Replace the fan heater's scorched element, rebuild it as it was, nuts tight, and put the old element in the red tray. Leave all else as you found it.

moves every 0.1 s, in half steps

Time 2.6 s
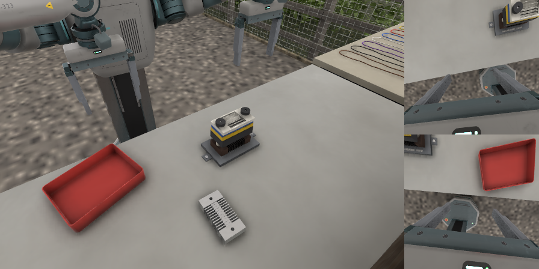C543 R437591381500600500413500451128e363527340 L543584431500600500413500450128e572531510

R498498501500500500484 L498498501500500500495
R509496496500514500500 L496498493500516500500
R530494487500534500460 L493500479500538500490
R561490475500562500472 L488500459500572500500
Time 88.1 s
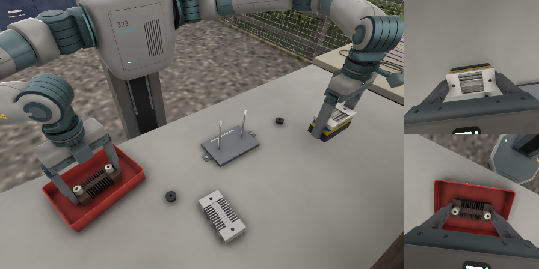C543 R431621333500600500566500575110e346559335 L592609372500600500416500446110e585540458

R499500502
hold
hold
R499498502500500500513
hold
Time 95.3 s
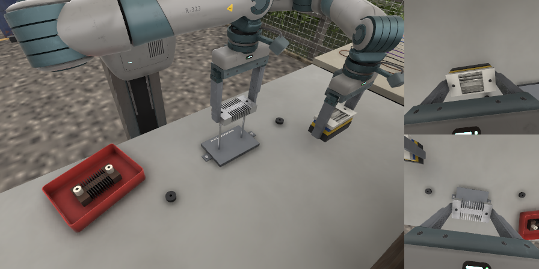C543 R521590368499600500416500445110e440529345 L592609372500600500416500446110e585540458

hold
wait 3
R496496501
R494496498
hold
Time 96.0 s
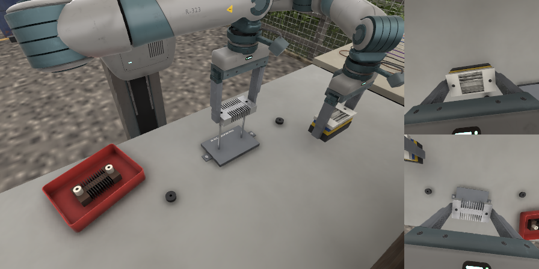C543 R520590368499600500416500445110e439529344 L592609372500600500416500446110e585540458

hold
R496496501
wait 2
R496500501
R498504501
R498508501501502498500
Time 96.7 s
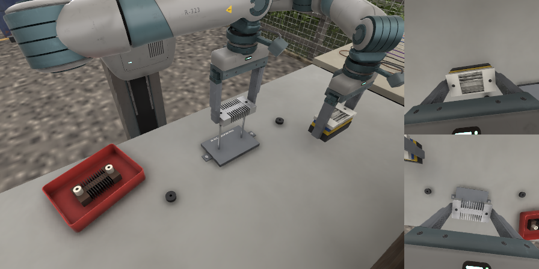C543 R520590368499600500416500445110e439529344 L592609372500600500416500446110e585540458

R498510501
R498512501
R498512501
R498512501
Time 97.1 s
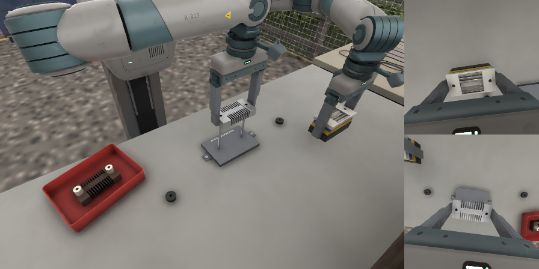C543 R520593368500600500416500446110e439531344 L592609372500600500416500446110e585540458

R497510503
R495510503
R496510501
R496510501
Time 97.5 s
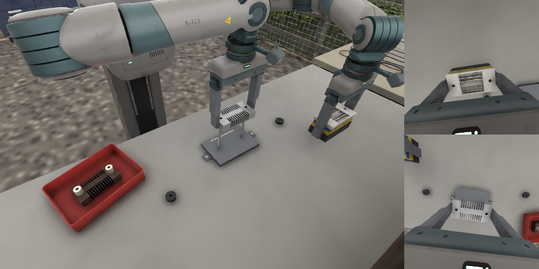C543 R520595368500600500416500446110e439532343 L592609372500600500416500446110e585540458

R498508501
R498504501
hold
hold
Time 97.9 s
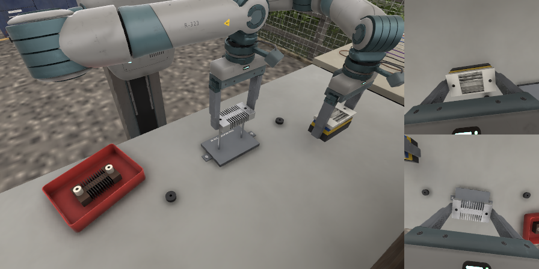C543 R520596368500600500416501446110e439533343 L592609373500600500416500446110e585540458

R498502499
R501502498
R502500499
R502500499
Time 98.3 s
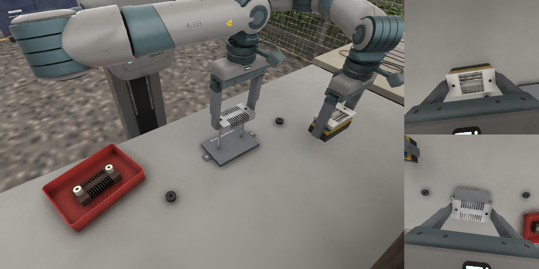C543 R521596368500600500416500446110e440533343 L592609373500600500416500446110e585540458

hold
R498494501498500499500
R496496501
R496498501
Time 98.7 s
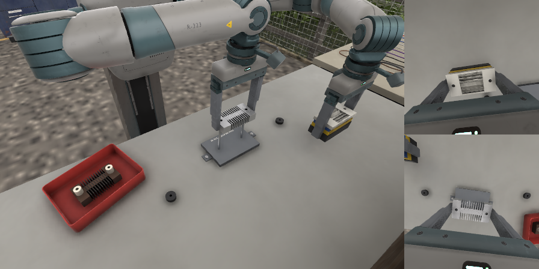C543 R521596368500600500416500446110e440533343 L592609372500600500416500446110e585540458

hold
hold
hold
R496520501
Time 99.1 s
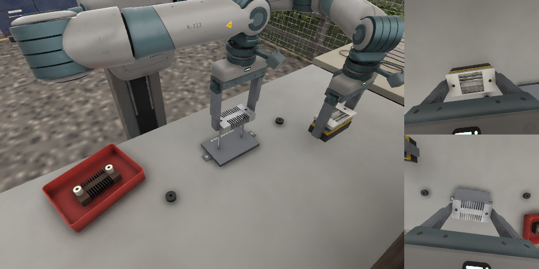C543 R521597368500600500416500446110e440533343 L592609372500600500416500446110e585540458

R498544501e503524495
R498570501e504536493
R498580501
R498582501
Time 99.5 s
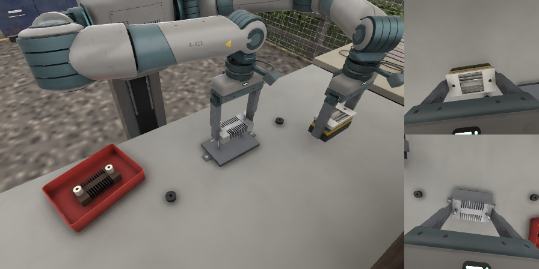C543 R521607368499600500416499446110e440537342 L592609372500600500416500446110e585540458

R496578501
R496564501
R495546503
R498526501
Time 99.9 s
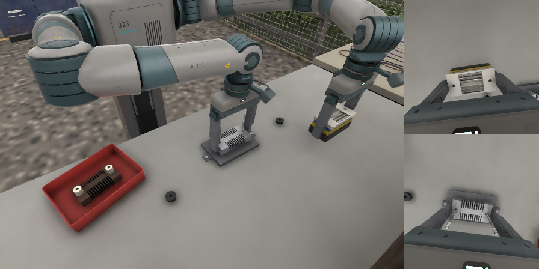C543 R521618368500600500416500446110e440544341 L592609372500600500416500446110e585540458

hold
hold
hold
hold
R496500501500500500515
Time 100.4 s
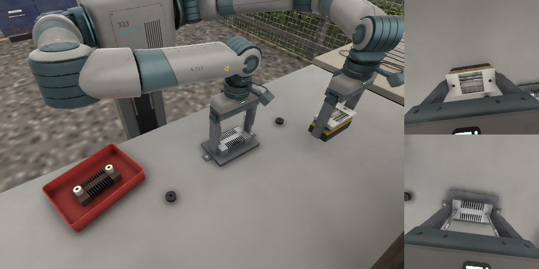C543 R521619368500600500416500446110e440545341 L592609372500600500416500446110e585540458

hold
hold
hold
R498482501
R498454499
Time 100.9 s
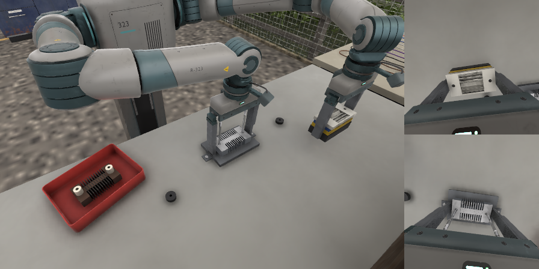C543 R520619368500600500416500446125e440545341 L592609372500600500416500446110e585540458

R498418499
R498386501e497438512
R496364501e499422518
R494352500
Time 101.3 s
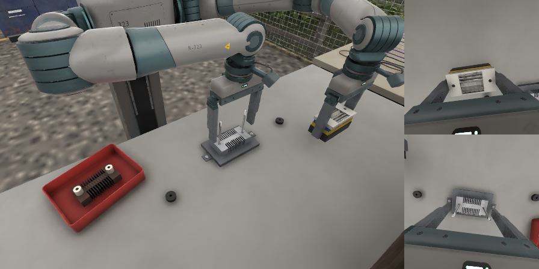C543 R521604368500600500416500446125e439536342 L592609372500600500416500446110e585539458

R469370492500500500488
R432406477
R390448464500500500476
R364478453
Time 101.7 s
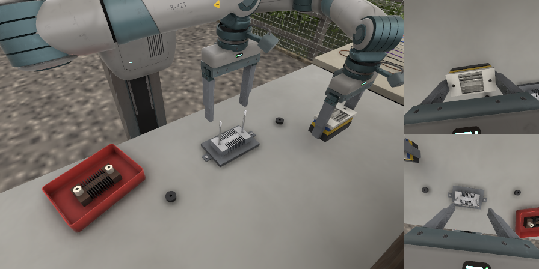C543 R513587366500600500416500446101e431527341 L592609373500600500416500446110e585540458

R354494450500500500488e367504447
R354502450e361508454
R353510452499500502489
R353520452
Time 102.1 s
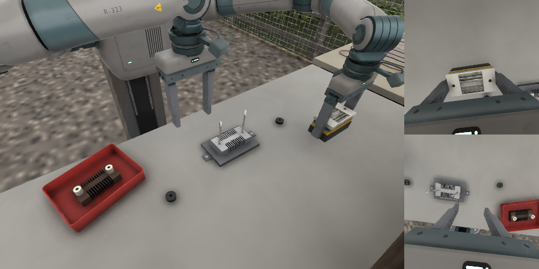C543 R490587358501600500416500446078e409528333 L592609372500600500416500446110e585540458

R355532453501500502489
R359544454
R361554454501500502489
R363558455e359548493
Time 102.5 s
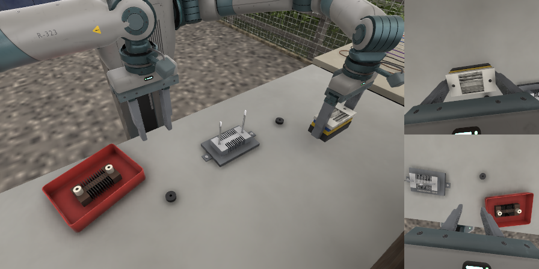C543 R471592352500600500416500446056e386534330 L592609372500600500416500446110e585540458

R365558455500500500490e356546503
R365558457
R378554461500500500495
R397544468
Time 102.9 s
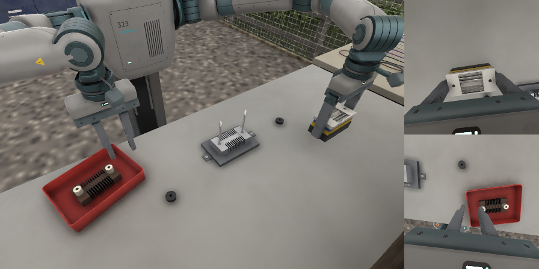C543 R447603344501600500416501446041e363542331 L592609372500600500416500446110e585540458

R427530478
R458518488
hold
hold
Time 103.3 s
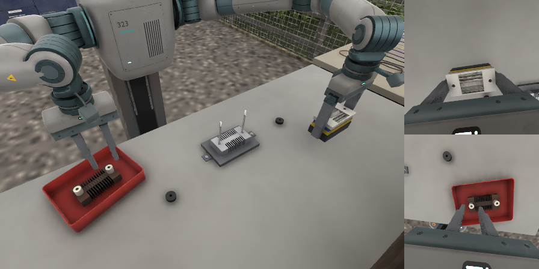C543 R438607341501600500416501446041e353545333 L592609372500600500416500446110e585540458

hold
hold
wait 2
R503496505
hold
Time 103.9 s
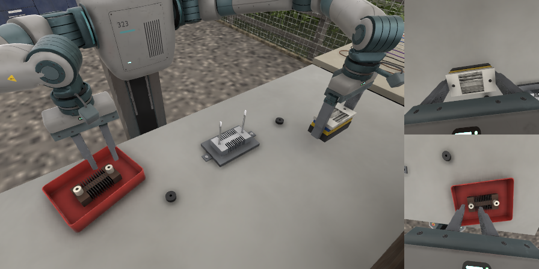C543 R438607341500600500416500446041e353545333 L592609372500600500416500446110e585540458

hold
R499498502
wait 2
R499516502500500500496
R501534502500500500494
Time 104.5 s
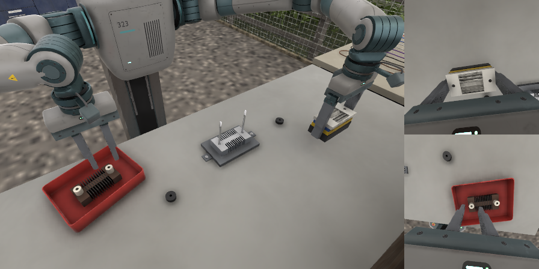C543 R438607341500600500416500446037e354545333 L592609372500600500416500446110e585540458

R501548502
R499550502
R499534502
R499518502
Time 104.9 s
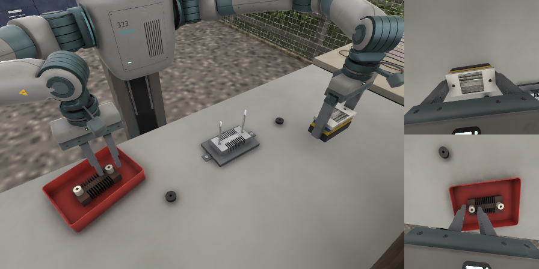C543 R438614341500600500416500446035e354549333 L592609372500600500416500446110e585540458

hold
R499500502500500500474
hold
hold
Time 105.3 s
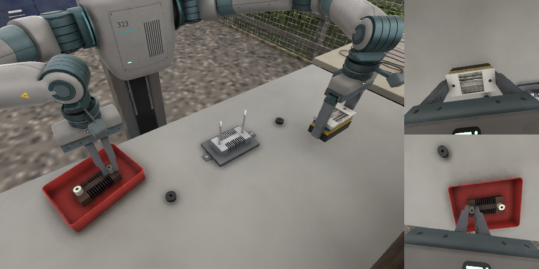C543 R438615341500600500416500446016e354550333 L592609372500600500416500446110e585540458

hold
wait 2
R499472502
R503446503
R524422511e532456496
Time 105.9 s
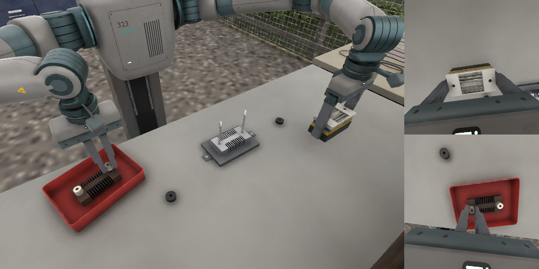C543 R439611341500600500416500446016e354548333 L592609372500600500416500446110e585540458

R550418522
R582428535
R608440544
R623450550
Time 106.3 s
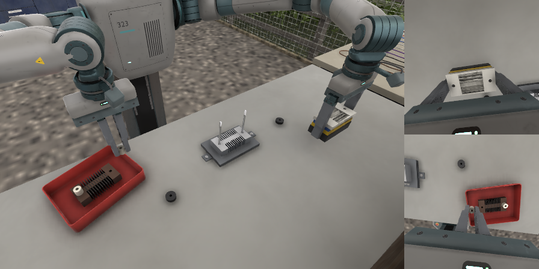C543 R451600346500600500416500446016e366541331 L592609372500600500416500446110e585540458

R629454552
R630456554e643456501
R628458553
R628458553
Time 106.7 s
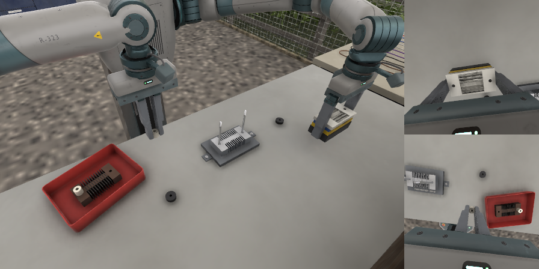C543 R472593353499600501416500446016e389534330 L592609372500600500416500446110e585540458

R630458554
R630460554
R630466554
R632476555
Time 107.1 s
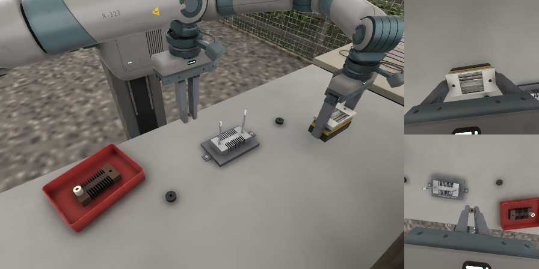C543 R493587361499600501416500446016e411528334 L592609372500600500416500446110e585540458

R633486553e636486549
R634494555
R633498553
R627500551
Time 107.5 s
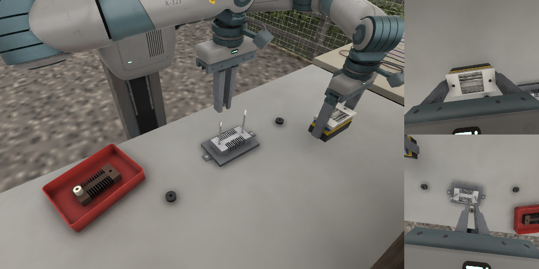C543 R515586369499600501416500446016e432526342 L592609372500600500416500446110e585539458

R616504546499500498500
R586516536
R554526523
R524524511
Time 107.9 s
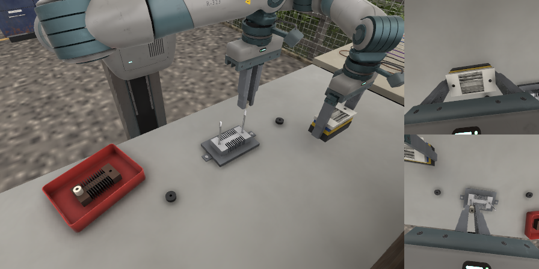C543 R529589374499600500416499446016e448528350 L592609373500600500416500446110e585539458

hold
hold
hold
hold
hold
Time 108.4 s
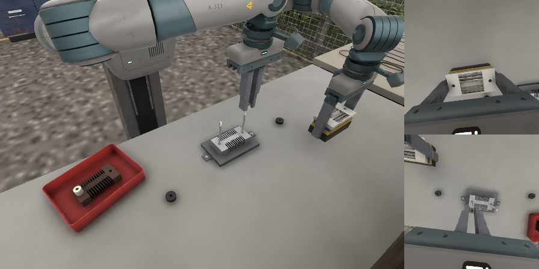C543 R530590374500600500416500446016e449529350 L592609372500600500416500446110e585539458

hold
R494498500
R492498498
hold
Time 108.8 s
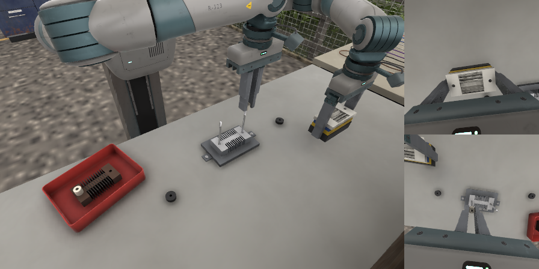C543 R530590374500600500416500446016e448529350 L592609372500600500416500446110e585539458

hold
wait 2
R498500501
R497506503
R495510503
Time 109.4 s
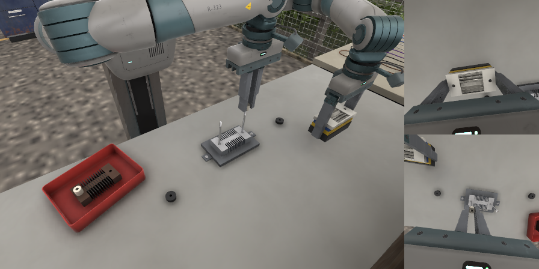C543 R529591374500600500416500446016e448530350 L592609372500600500416500446110e585539458

R495512503
R496512501
R498512499
R498512499
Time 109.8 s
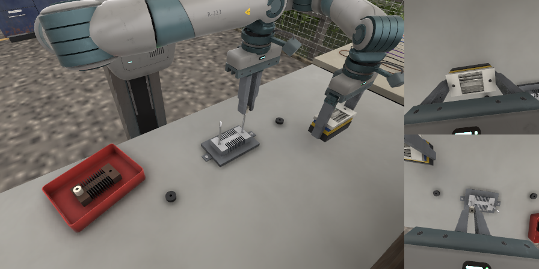C543 R529593374500600500416500446016e448531349 L592609372500600500416500446110e585539458

R498512501
R496512501
R496512501e502506501
R496512501e502506501
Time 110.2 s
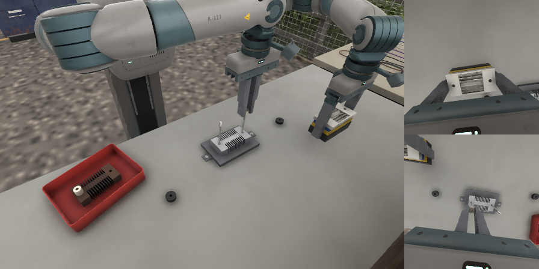C543 R529596374500600500416500446016e448532349 L592609372500600500416500446110e585539458

R498510501
hold
hold
hold
R496502501
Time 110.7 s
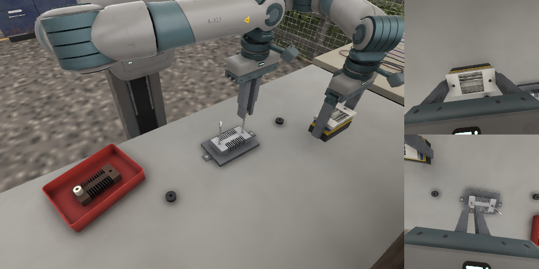C543 R529597374500600500416500446016e448532349 L592609372500600500416500446110e585540458

R496516501
R496536501
R498554501
R498564501
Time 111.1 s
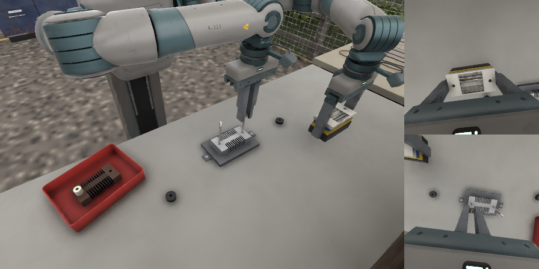C543 R529601374500600500416500446016e448535348 L592609373500600500416500446110e585540458

R498564501
R498558501
R496546501
R498532499
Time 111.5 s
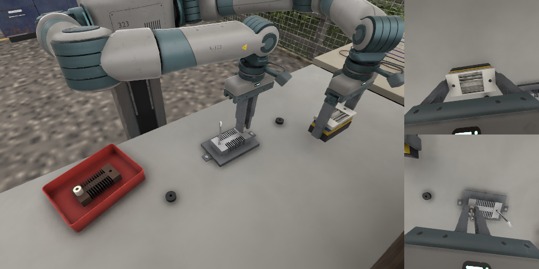C543 R529611374500600500416500446016e449541347 L592609372500600500416500446110e585540458

R496520501
hold
R498502501
Re503498503
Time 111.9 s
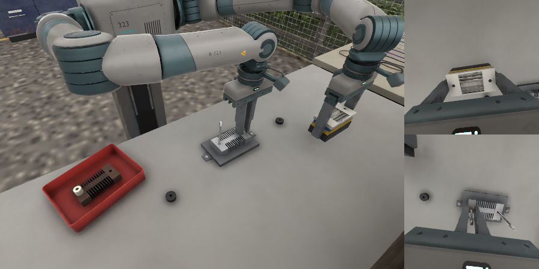C543 R529613374500600500416500446016e449542347 L592609373500600500416500446110e585540458

hold
hold
hold
hold
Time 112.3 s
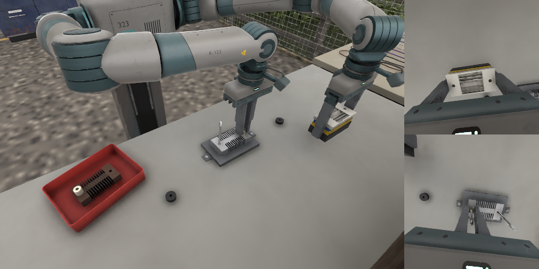C543 R529613374500600500416500446016e449541347 L592609373500600500416500446110e585540458

R498498499
hold
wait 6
R498498501500500500516
hold
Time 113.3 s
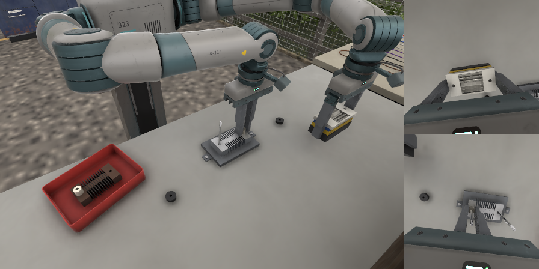C543 R529613374500600500416500446032e449541347 L592609372500600500416500446110e585540458

hold
hold
R496492501
R496468501
R496438501
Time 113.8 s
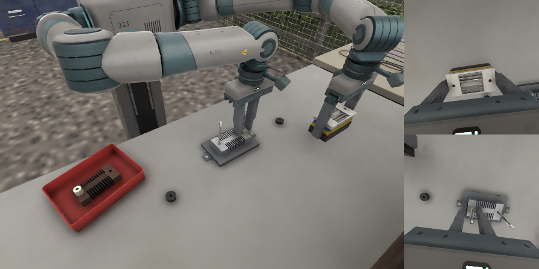C543 R529612374500600500416500446032e449541347 L592609372500600500416500446110e585540458

R498402501
R492378500
R477370492e481430509
R456384480
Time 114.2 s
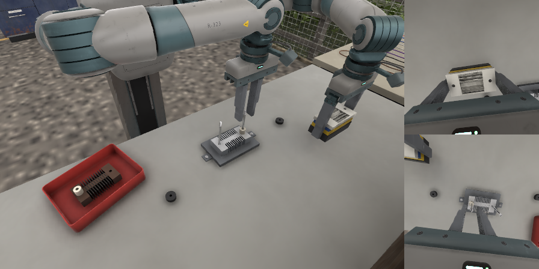C543 R529596374500600500416500446032e448532348 L592609373500600500416500446110e585540458

R421422462
R389460449500500500503
R370486438
R362498436e370506436
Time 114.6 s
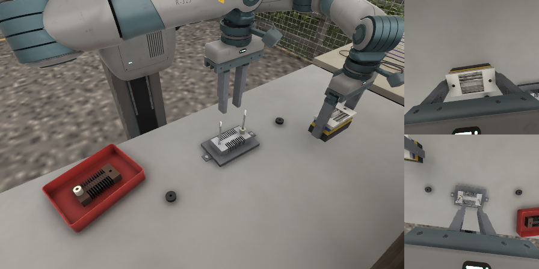C543 R515586367500600500416500446035e433527342 L592609372500600500416500446110e585540458

R360504435e366508443
R360508435
R360516435
R362522436
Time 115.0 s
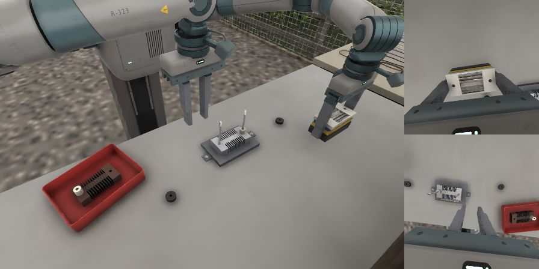C543 R493588357501600500416500446035e411528334 L592609373500600500416500446110e585540458

R362530436
R364534436499500502503
R364536436e362540483
R365536439e359534493
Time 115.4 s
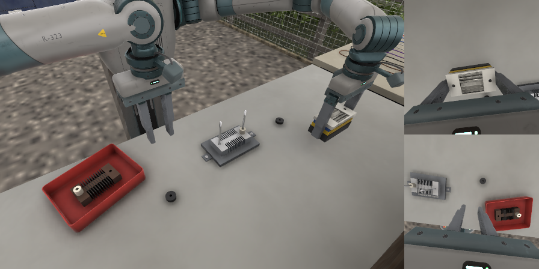C543 R471593347500600500416500446038e389534330 L592609372500600500416500446110e585540458

R365538439
R365538439
R366538437
R365536439
